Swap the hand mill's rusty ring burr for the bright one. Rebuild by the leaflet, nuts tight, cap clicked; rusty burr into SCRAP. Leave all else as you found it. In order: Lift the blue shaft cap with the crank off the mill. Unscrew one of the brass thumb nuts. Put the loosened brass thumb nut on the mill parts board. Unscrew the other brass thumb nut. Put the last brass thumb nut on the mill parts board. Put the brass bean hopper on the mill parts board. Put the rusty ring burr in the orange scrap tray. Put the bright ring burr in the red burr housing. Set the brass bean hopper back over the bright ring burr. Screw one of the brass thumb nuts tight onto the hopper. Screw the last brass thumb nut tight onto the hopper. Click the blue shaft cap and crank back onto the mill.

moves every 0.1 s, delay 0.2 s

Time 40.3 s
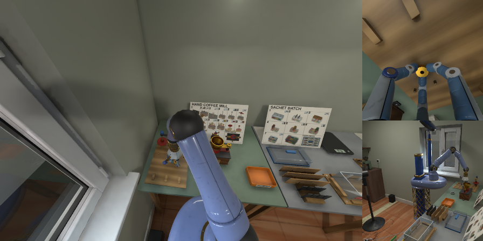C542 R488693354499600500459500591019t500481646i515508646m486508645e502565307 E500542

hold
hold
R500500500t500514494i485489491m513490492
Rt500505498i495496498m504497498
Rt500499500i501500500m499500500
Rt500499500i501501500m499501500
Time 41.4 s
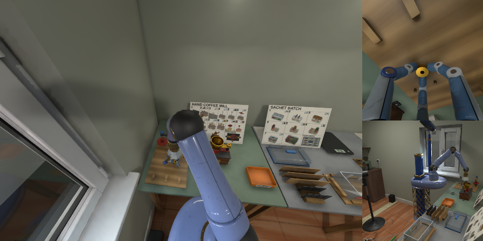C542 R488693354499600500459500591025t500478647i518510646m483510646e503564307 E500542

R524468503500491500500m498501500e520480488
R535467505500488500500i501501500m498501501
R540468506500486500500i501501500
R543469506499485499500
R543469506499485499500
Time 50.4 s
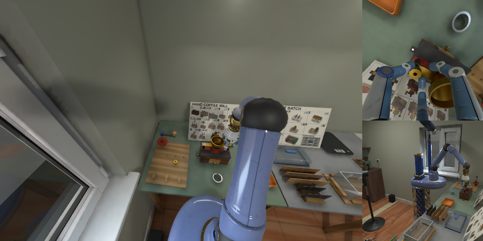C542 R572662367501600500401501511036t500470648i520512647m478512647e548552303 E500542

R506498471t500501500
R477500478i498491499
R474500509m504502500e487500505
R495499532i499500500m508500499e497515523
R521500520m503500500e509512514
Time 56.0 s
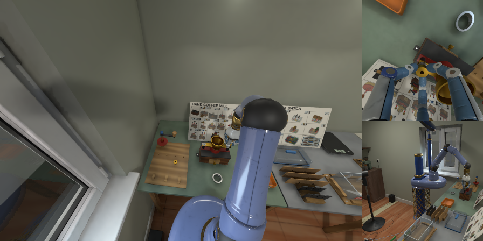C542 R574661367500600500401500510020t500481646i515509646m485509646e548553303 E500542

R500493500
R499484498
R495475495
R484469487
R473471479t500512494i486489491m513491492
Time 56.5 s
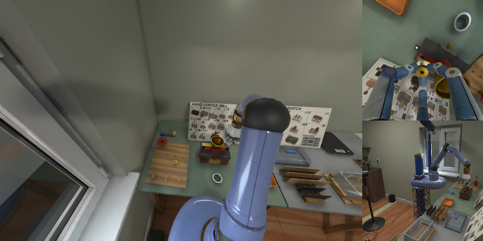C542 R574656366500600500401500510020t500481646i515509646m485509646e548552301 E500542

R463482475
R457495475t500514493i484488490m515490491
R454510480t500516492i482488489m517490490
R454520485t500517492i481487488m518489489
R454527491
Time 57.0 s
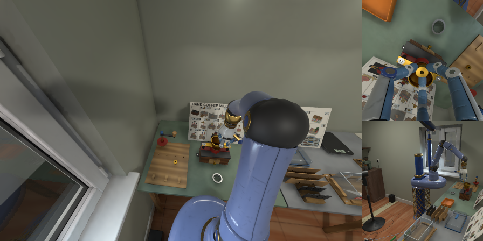C542 R556647355501600501401501510020t500480646i515508646m485508645e541543287 E500542

R455530495
R457532497
R458533498
R459534499
R459535500
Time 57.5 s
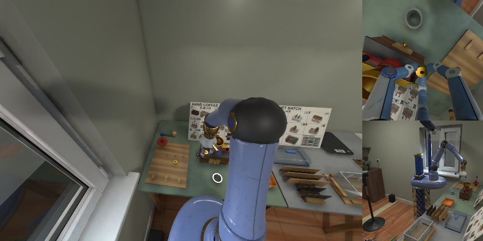C542 R532662351501600500401501510020t500480646i515509646m485508645e534544290 E500542

R460535501e476517523
R460534501
R462533501
R466530500
R477525500
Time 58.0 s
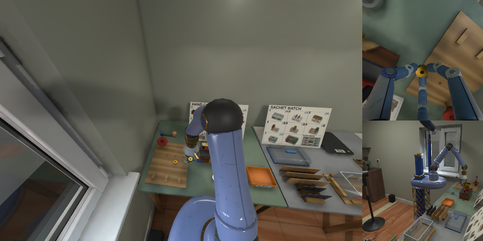C542 R510681351500600499401501510020t500480646i515509646m485508645e523552302 E500542

R489520500i482486488m516489490
R497514501
R499509500
R500504500t500515493i485488491m514491493
Rt500512495i488490493m511493495
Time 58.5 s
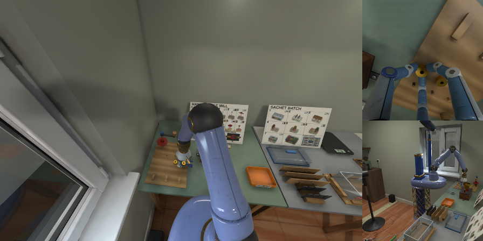C542 R502693351500600500401500510020t500480646i515508646m485508645e515561310 E500542

Rt500513494i487489492m512493494
Rt500515493i485488491m515491492
Rt500512495i488490493m512493494
Rt500504498i496497498m504498498
R500500500t500499500i501500500m499500500
Rt500499500i501501500m499501500
Rt500498500i502501500m498501500
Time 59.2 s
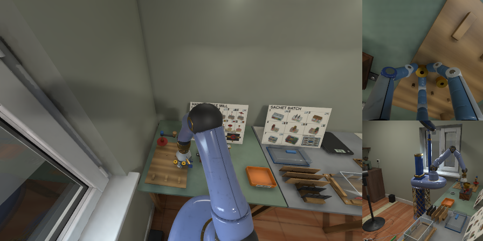C542 R502693352500600500401500510022t500479646i516509646m484508646e515561310 E500542

R501500500t500498500i502501500m498501500
R501498500t500494500i506503500m494503500
R501490500t500489500i510506500m490507500
R503481501500501500500t500484500i514508500m486509500
R513473504500507500500t500482500i516510500m484510500
R523469507500513500500t500482500i517510500m483510500
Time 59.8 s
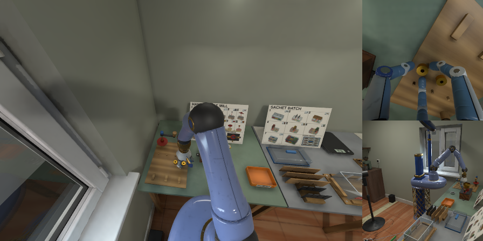C542 R502691351500600500401500511040t500470646i524513646m476513646e516560309 E500542

R529467509500517500500t500486500i514508500m486508500
R531466510500518500500t500492500
R532466511499519500500
R532466511499519500500
R530468510500518500500
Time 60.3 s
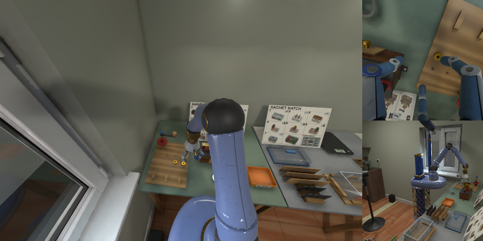C542 R515673356499600501407499536086t500448646i544525647m456525646e523552301 E500542

R530469510500518499500
R528471509499518499500
R527473509499518500500
R529474510500517500500
R532473511500517500500
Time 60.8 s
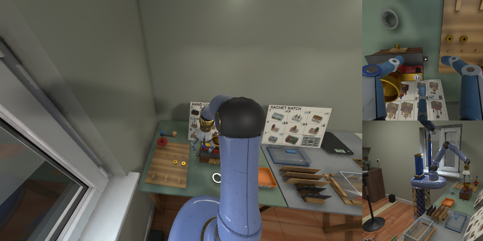C542 R532656361500600500425500566087t500448646i545526646m455525646e529547294 E500542

R534474511500517500500
R534479511500517499500
R531490510500517499500e502504509
R525504509500515500500
R515520506500509500500
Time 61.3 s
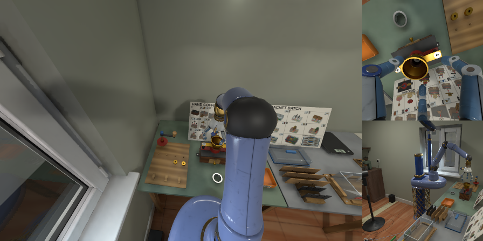C542 R549644367500600500449500586087t500448646i545526646m455525646e534546294 E500542

R508531502
R502528500
R500519500
R500508500
hold
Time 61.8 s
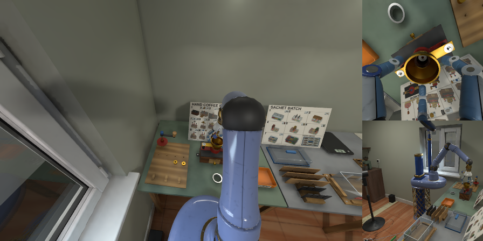C542 R555655369499600500459500591087t500448646i545526646m455525646e534551301 E500542

R500500499
hold
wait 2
Rt500505500i495498500m505498500
hold
Rt500505500i495498500m505498500
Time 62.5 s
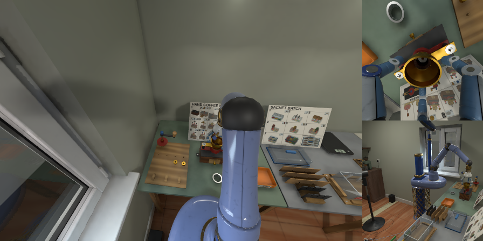C542 R555657369500600500459500591087t500448646i545526646m455525646e534551302 E500542

Rt500505500i496497500m504497500
Rt500505500i496497500m504497500
Rt500499500i500499500m504497500
Rt500505499i494496499m506497499
Rt500514497i483490496m517491496
Rt500523495i472484491m526485492
Rt500524494i471483490m528484490
Rm527484491
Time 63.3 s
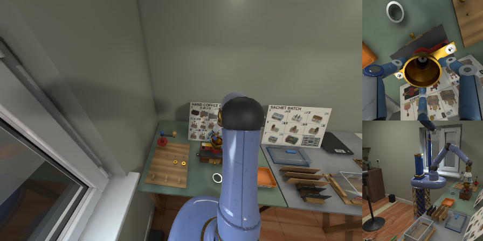C542 R555657369500600500459500591072t500455646i538522646m463522646e534551302 E500542

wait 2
R500496500
R500493500
R500488500
R500484500
R500475500
R497470499
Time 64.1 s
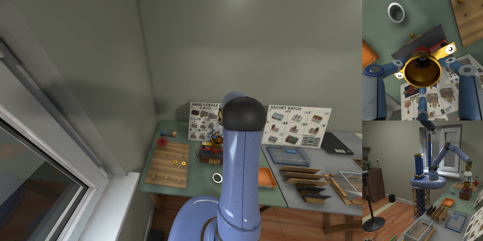C542 R555653369500600500459500591072t500456646i538522646m463522646e534550301 E500542

R482478495
R466492490
R457504487
R455512486
R454516485
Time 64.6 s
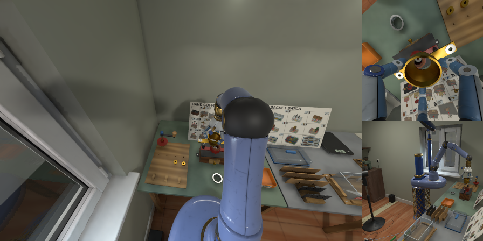C542 R545644366500600500459500591072t500456646i538522646m463522646e532546294 E500542

R454518485
R455518485
R455519486
R455521486
R456522487500500500500
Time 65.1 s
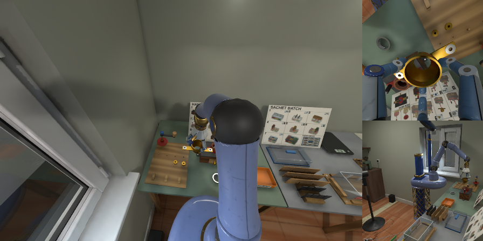C542 R520654358500600500459500591072t500456646i538522646m463522646e525545290 E500542

R457522487
R458523487e477509504
R458525486i473482491
R459526487
R460526488
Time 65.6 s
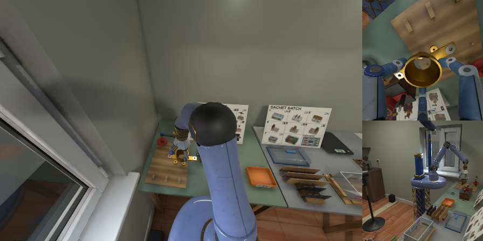C542 R497666351500600500459500591072t500456646i538522646m463522646e515548292 E500542

R460525488
R464522489
R471519490
R481515494
R489511497
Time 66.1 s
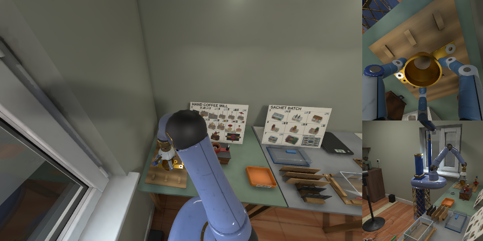C542 R476680344500600500459500591071t500455646i538522646m463522646e502556295 E500542

R495508499
R499507499
hold
hold
hold
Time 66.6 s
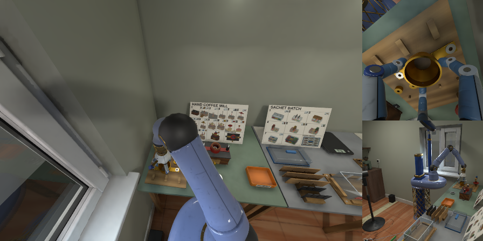C542 R472686343500600500459500591071t500456646i538522646m463522646e497560297 E500542

R500502500t500512498i485491497m514491497
Rt500499500i500500501m500500501
Ri501500500m499500500
Rt500499500i501501500m499501500
Rt500499500i501501500m499501500
R500499500t500498500i502501500m498501500
R500491500t500495500i504502500m495503500
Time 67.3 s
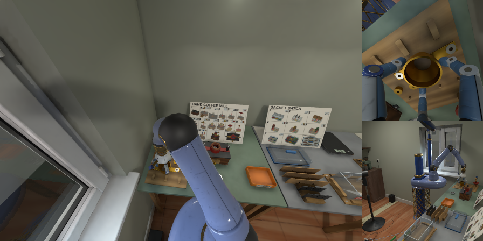C542 R472686343500600500459500591076t500453646i540523647m461523646e497560297 E500542

R502481500
R510471502500498500500t500498500
R519467506500497500500
R532471510500495500500m499500500
R542478513500492499500
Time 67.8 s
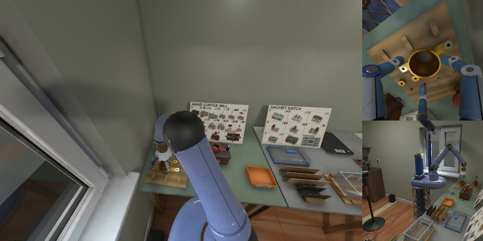C542 R474677344499600500457500590086t500449646i544525647m456526646e500556294 E500542

R546482514499491499500
R547483514499492500500
R547483514500492500500
R547484514500491500500
R547485515500491499500
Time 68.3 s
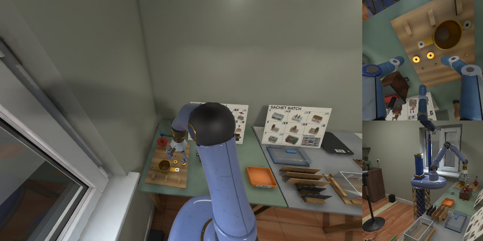C542 R497666351499600500445500584086t500449646i544525647m456525646e514549292 E500542

R548486515500491499500
R548488515500490499500e515499503
R548490515500490500500e514501506
R549494515500491500500
R550499515500493499500
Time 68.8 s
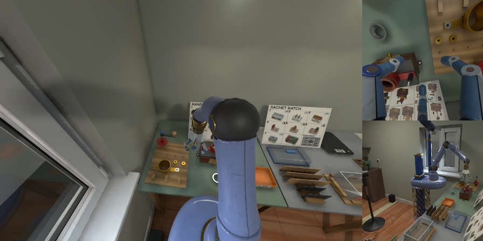C542 R523658359500600500431499572086t500449646i544525647m456525646e525546293 E500542

R549506515500493499500
R546512515500492500500
R540516513500493500500
R531518509501495499500
R516516505501497499500
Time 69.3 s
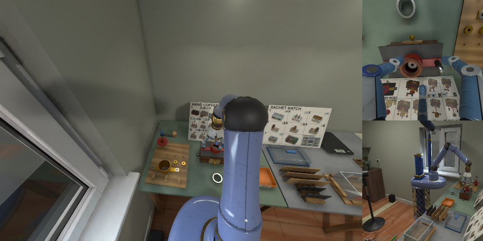C542 R549661367499600499421500561086t500449646i544525647m456525646e535550300 E500542

R505513501
R500508500
hold
hold
hold
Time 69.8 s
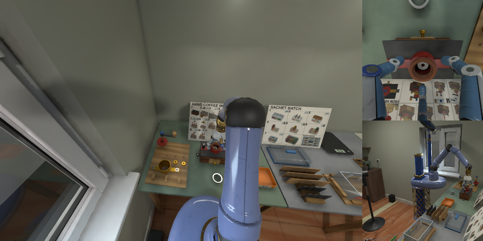C542 R555668369500600500419500558086t500449646i544525647m456525646e539554306 E500542

hold
Rt500505500i496497500m504497500
hold
Rt500505500i496498500m504498500
Rt500505500i496498500m505498500
Rt500505500i496498500m504498500
Rt500504500i496498500m504498500
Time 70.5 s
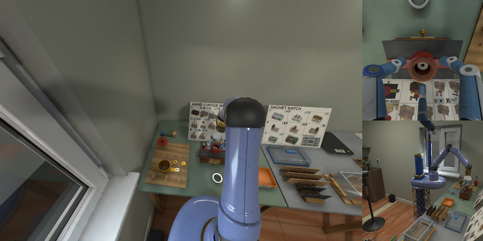C542 R555667369500600500419500559077t500454646i541523647m459523646e539554306 E500542

Rt500504500i496498500m504497500
Rt500504500i496498500m504497500
Rt500504500i496497500m504497500
Rt500504500i496497500m504498500
Rt500504500i496497500m504498500
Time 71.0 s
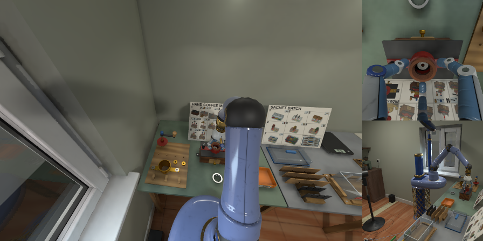C542 R555667369500600500419500559065t500460646i535520647m465520647e539554306 E500542

Rt500504500i495498500m504498500
Rt500499500i495498500m504498500
Ri499500500m501500500
Rt500507498i492495497m508496497
Rt500514497i483490494m517491494
Rt500519494i477487490m523487490
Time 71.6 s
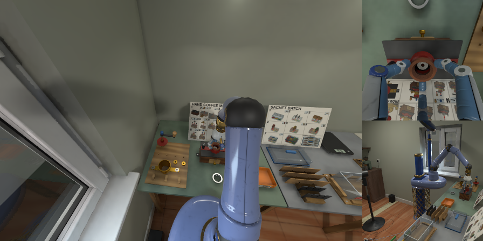C542 R555667369500600500419500559056t500463646i531518647m470517647e539554306 E500542

hold
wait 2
R500497500i477488491
R500494500
R500490500
R501488498
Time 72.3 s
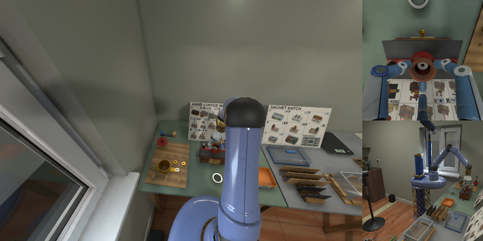C542 R555667369500600500419500559051t500466646i530517646m471517646e539554306 E500542

R507486492
R514486483
R523492473
R530498465
R534500462
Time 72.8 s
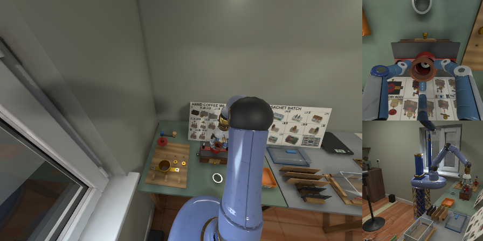C542 R558661365500600500419500558051t500466646i529517646m471517646e540551301 E500542

R535501461
R536503463
R538505466
R540508470
R542511473
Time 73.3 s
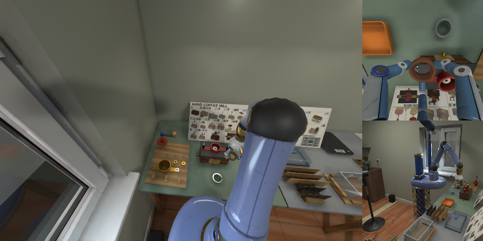C542 R576662346500600501419499558051t500466646i529517646m471517646e546545291 E500542

R543515477
R544517482
R545519485
R544520487
R539519489e525516512
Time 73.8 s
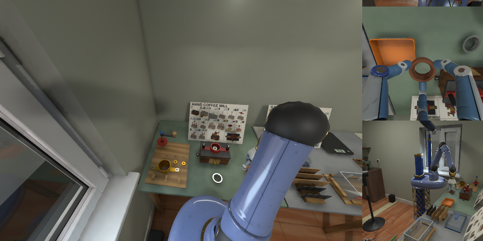C542 R598669333500600500419500558051t500466646i529517646m471517646e557548292 E500542

R532517491
R519514494i478488491m522489491
R508512497
R502506500
hold
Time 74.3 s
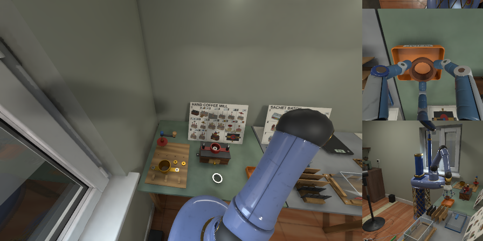C542 R617679327499600500419500558051t500466646i529517646m471517646e570556297 E500542

R500499500
hold
hold
R503509499
R506518498
R506521499500499500500
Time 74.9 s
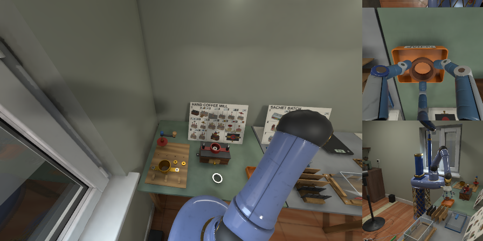C542 R618681327500600500419500559051t500466646i529517646m471517646e571557297 E500542

R502519499
R500515499
R500510500
R500505500
hold
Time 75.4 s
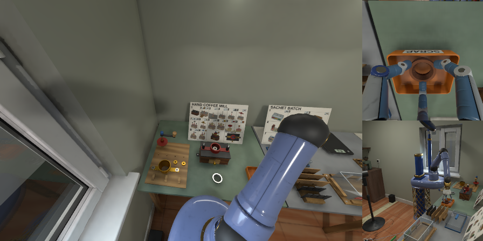C542 R619691326500600500418500558051t500466646i529517646m471517646e577563300 E500542

hold
R499500500t500513496i483491494m517491494
Rt500504499i494497499m506497499
R500500500t500499500i501500500m499500500
Rt500499500i501501500m499501500
R500501500t500498500i501501500m499501500
R500499500t500498500i501501500m499501500
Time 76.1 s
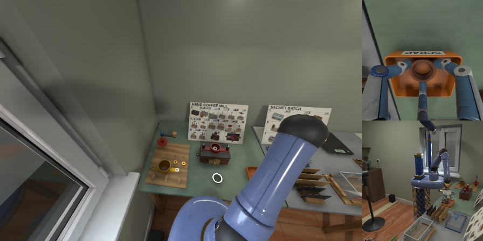C542 R620692327500600500418500558055t500465646i531518647m470518646e578564301 E500542

R500490500t500494500i505503500m495503500
R499479500t500490500i509505500m491505500
R495468500t500492500
R488461500
R473465501i502501500
R459475501
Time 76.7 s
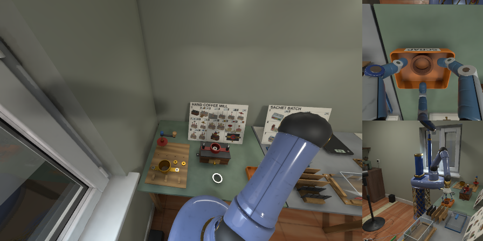C542 R619684327500600500418500558072t500455646i538522647m462522646e574559298 E500542

R450487501t500499501
R447495501
R446501502
R446505501e474493497
R447507501500501501500
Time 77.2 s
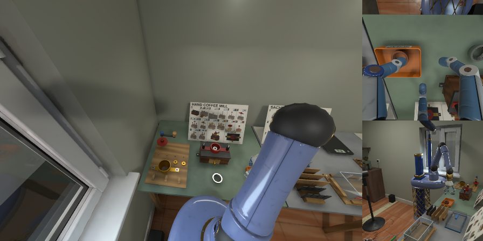C542 R597673327501600500418500558076t500453647i540523647m460523646e558548291 E500542

R447508501
R448509501
R449510502
R455511501
R464513501
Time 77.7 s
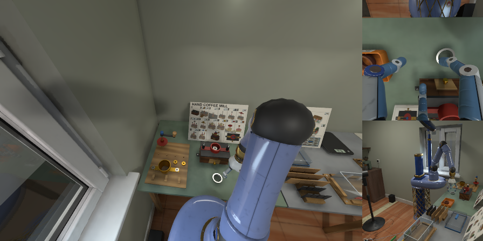C542 R569676328501600500419500559077t500453647i540523647m460523646e545545290 E500542

R480514500
R493513500
R499508500
hold
hold
